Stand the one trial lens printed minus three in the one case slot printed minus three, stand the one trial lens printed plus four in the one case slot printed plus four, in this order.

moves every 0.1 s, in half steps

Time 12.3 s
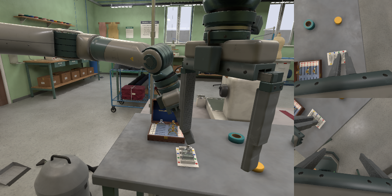C516 R529541318500600500549500413128e501485239 L534568368541591496491500400014e430498408

hold
L497510501
L498522499
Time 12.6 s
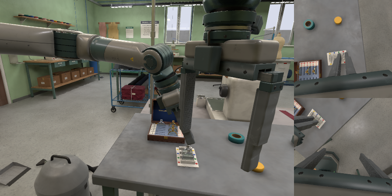C516 R529541318500600500549500413128e500485239 L534569368541591496491500400014e430498408

L498534499
L498540499
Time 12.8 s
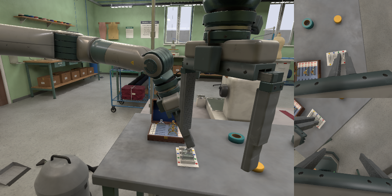C516 R529541318500600500549500413128e500485239 L534572368541591496491500400014e430500407

L497540501500498500500
L497536501
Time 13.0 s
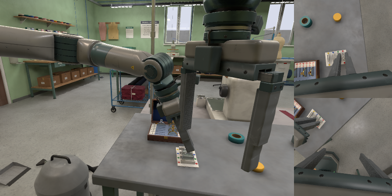C516 R529541318500600500549500413128e500485239 L534576368540591496491500400014e430502407

L497522501
hold
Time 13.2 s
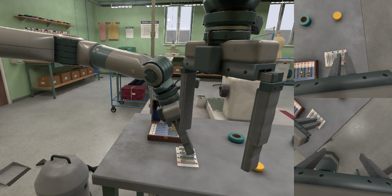C516 R529541318500600500549500413128e501485239 L534578368540591497491500400014e430503406

hold
L496500500500500500486
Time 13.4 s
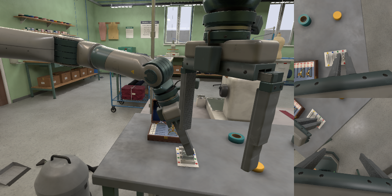C516 R529541318500600500549500413128e501485239 L534578368541591497491500400014e430503406

hold
L497498501
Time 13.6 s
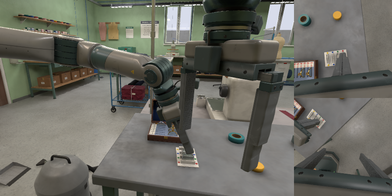C516 R529541318500600500549500413128e501485239 L534578368541591497491500400000e430503406

hold
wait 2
L496486500
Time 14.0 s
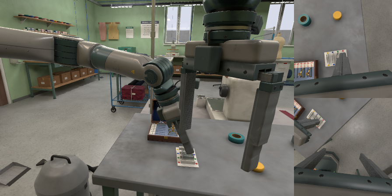C516 R529541318500600500549500413128e501485239 L534578368540591497491500400000e430503406

L496470500
L497446501
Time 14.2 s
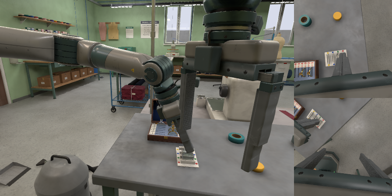C516 R529541318500600500549500413128e501485239 L534576368540591497491500400000e430503406

L496428505
L489410522
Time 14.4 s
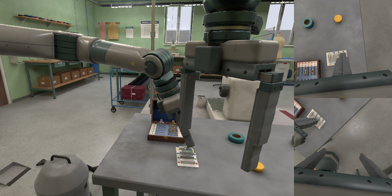C516 R529541318500600500549500413128e501485239 L534572368540591497491500400000e430500407

L477408547500502500500
L464432583
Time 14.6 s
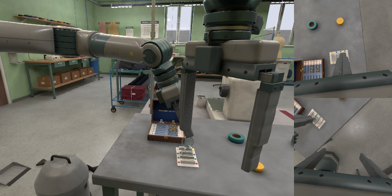C516 R529541318500600500549500413128e501485239 L533563371541591497491500400000e429496410

L453464612500504500500
L448490630
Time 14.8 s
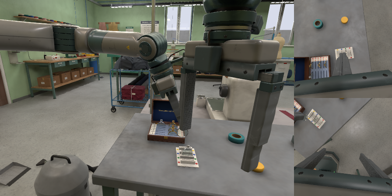C516 R529541318500600500549500413128e501485239 L529561380541591497490501400000e425493416

L445502637498506499500
L443506637
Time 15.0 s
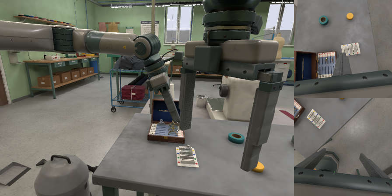C516 R529541318500600500549500413128e500485239 L525561391541591496489500401000e420494424

L444508635499506502500
L448506624
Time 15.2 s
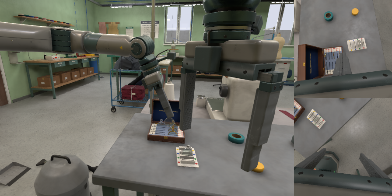C516 R529541318500600500549500413128e500485239 L521562401540591495487500401000e414494431

L454506609
L463504586500502500500
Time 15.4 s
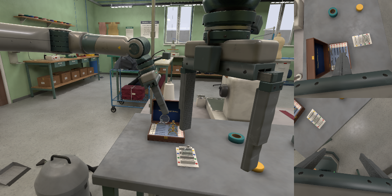C516 R529541318500600500549500413128e500485239 L517562410540591494487500401000e409495435

L473502562
L483500536
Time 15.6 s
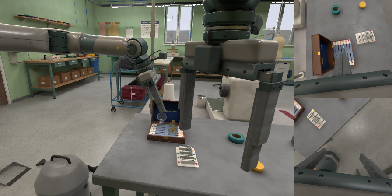C516 R529541318500600500549500413128e500485239 L515563415540591494486500401000e406495438

hold
hold
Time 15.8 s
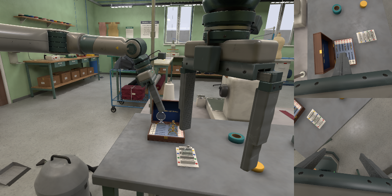C516 R529541318500600500549500413128e500485239 L515563416540591494486500401000e405496439

hold
hold
L497510501
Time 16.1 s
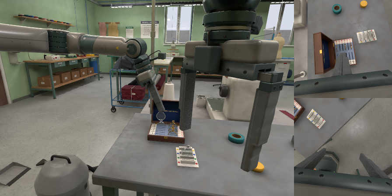C516 R529541318500600500549500413128e501485239 L515563416540591494486500401000e405496439

L497522501
L498536499
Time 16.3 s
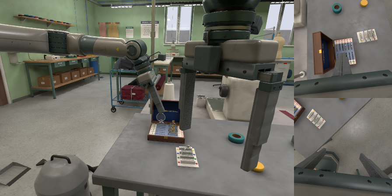C516 R529541318500600500549500413128e501485239 L515565416540591494486500401000e405496439

L498542499
L498540499
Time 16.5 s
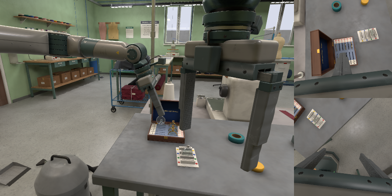C516 R529541318500600500549500413128e501485239 L515568416540591494486500401000e405498439

L498534499
L498522499
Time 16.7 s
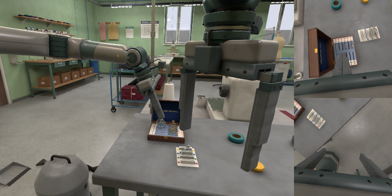C516 R529541318500600500549500413128e500485239 L515571416540591494486500401000e405500439

hold
hold
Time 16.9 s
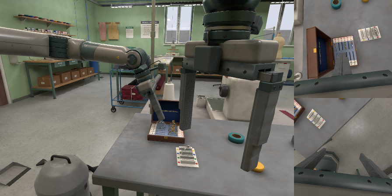C516 R529541318500600500549500413128e500485239 L515572416540591494486500401000e405501438

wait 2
L496500499
L498504499
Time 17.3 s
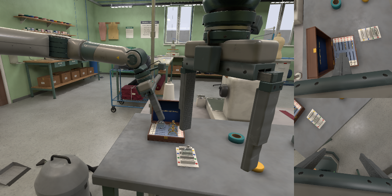C516 R529541318500600500549500413128e500485239 L515572416540591494486500401000e405501438

L498508499
L497512501
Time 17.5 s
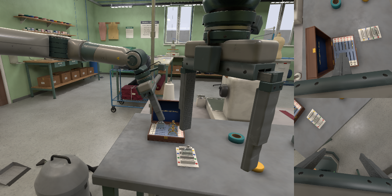C516 R529541318500600500549500413128e500485239 L515573416540591494486500401000e405501438

L497512501
L496512500
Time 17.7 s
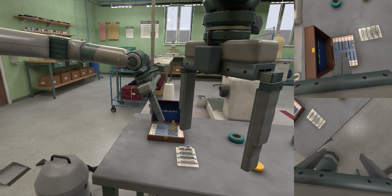C516 R529541318500600500549500413128e500485239 L515574416540591494486500401000e405502438

L496512499
L496512499
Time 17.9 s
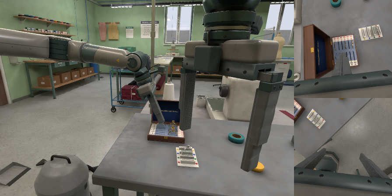C516 R529541318500600500549500413128e500485239 L515575416540591494486500401000e405502438

L498514499
L498512499
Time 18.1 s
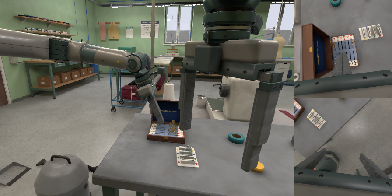C516 R529541318500600500549500413128e500485239 L515576416540591494486500401000e405503438

L497510501
hold
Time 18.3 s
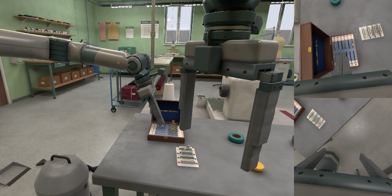C516 R529541318500600500549500413128e500485239 L515578416540591494486500401000e405504438

hold
hold
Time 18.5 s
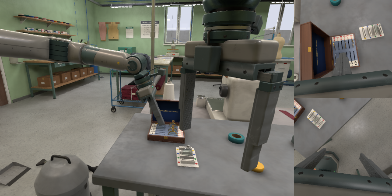C516 R529541318500600500549500413128e500485239 L515578416540591494486500401000e405504438

L496500499500498500514
hold
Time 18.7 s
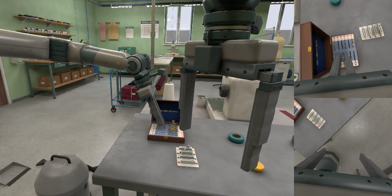C516 R529541318500600500549500413128e500485239 L515578416540591494486500401013e405504438

hold
hold
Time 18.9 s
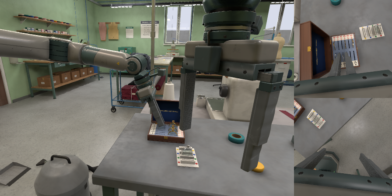C516 R529541318500600500549500413128e500485239 L515578416540591495487500401014e405504438

L498490499500500500503
L497478501
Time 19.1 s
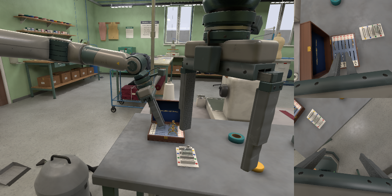C516 R529541318500600500549500413128e501485239 L515578416540591495487500401017e405504438

L498458499500500500506
L497434497
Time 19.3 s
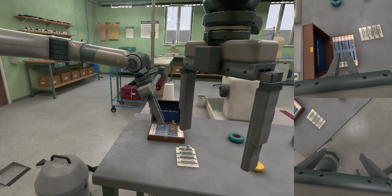C516 R529541318500600500549500413128e501485239 L515575416540591495487500401023e405503438

L495416485500500500530
L493404469
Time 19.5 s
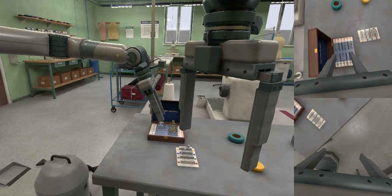C516 R529541318500600500549500413128e500485239 L515568415540591495487500401053e405500439

L491406458500500500520
L489418452
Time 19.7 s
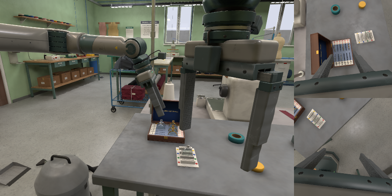C516 R529541318500600500549500413128e500485239 L515561412540591495487500401072e405495439

L491434458500500500508
L492450467
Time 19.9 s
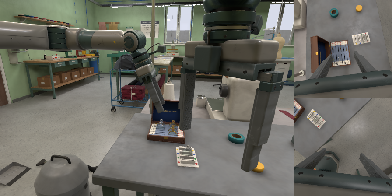C516 R529541318500600500549500413128e500485239 L514556409540591495487500401080e405492439

L494468478
L494482487
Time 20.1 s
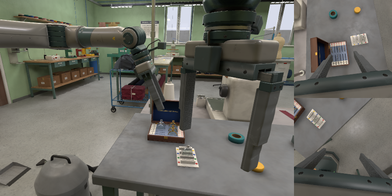C516 R529541318500600500549500413128e501485239 L514554407540591495487500401080e406490438

hold
hold
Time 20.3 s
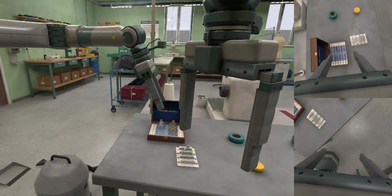C516 R529541318500600500549500413128e501485239 L514553406540591495487500401080e406490438

hold
hold
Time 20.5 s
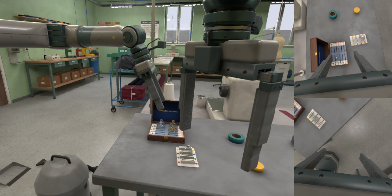C516 R529541318500600500549500413128e501485239 L514553406540591495487500401080e406490438

hold
hold
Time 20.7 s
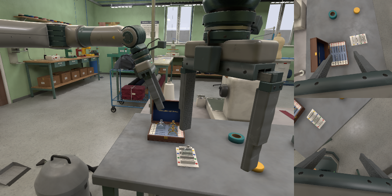C516 R529541318500600500549500413128e501485239 L514553406540591495487500401080e406490438

hold
hold
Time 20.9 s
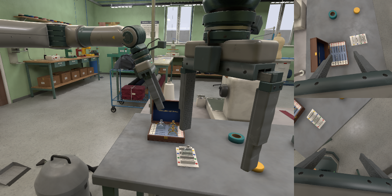C516 R529541318500600500549500413128e501485239 L514553406540591495487500401080e406490438

done
